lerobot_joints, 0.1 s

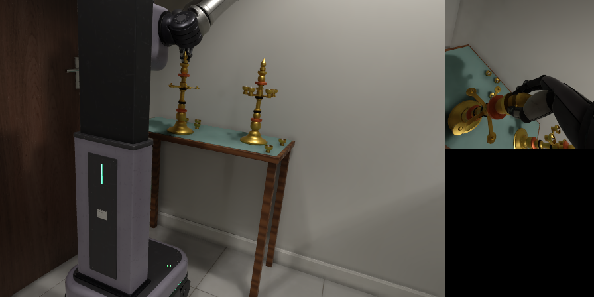R joints 137 25 65 128 85 68 -78, 399 29 1113, -1 0 -100, 100 0 -1, 20, tips 12 23 104, 21 55 105, 6 57 105, -8 35 48. Torso joints 839. Base. Camera -908 -721 1089, 90 35 -25, 38 -92 10
{"j1.pos": 137.0, "j2.pos": 24.5, "j3.pos": 64.9, "j4.pos": 127.7, "j5.pos": 85.0, "j6.pos": 68.1, "j7.pos": -78.0, "grip.pos": 25, "thumb_x.pos": 11.8, "thumb_y.pos": 23.2, "thumb_z.pos": 104.2, "index_x.pos": 20.7, "index_y.pos": 54.8, "index_z.pos": 104.9, "middle_x.pos": 6.3, "middle_y.pos": 56.5, "middle_z.pos": 105.2, "ring_x.pos": -8.1, "ring_y.pos": 35.5, "ring_z.pos": 47.5, "t1.pos": 838.8, "forward.pos": 0.0, "left.pos": 0.0, "turn_left.pos": 0.0}

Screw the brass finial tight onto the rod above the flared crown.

{"j1.pos": 138.2, "j2.pos": 14.3, "j3.pos": 64.7, "j4.pos": 120.7, "j5.pos": 94.9, "j6.pos": 79.7, "j7.pos": -56.7, "grip.pos": 6, "thumb_x.pos": 14.7, "thumb_y.pos": 48.3, "thumb_z.pos": 94.4, "index_x.pos": 18.9, "index_y.pos": 45.5, "index_z.pos": 102.2, "middle_x.pos": 5.2, "middle_y.pos": 43.8, "middle_z.pos": 100.3, "ring_x.pos": -8.1, "ring_y.pos": 34.7, "ring_z.pos": 48.2, "t1.pos": 838.8, "forward.pos": 0.0, "left.pos": -0.2, "turn_left.pos": 0.0}
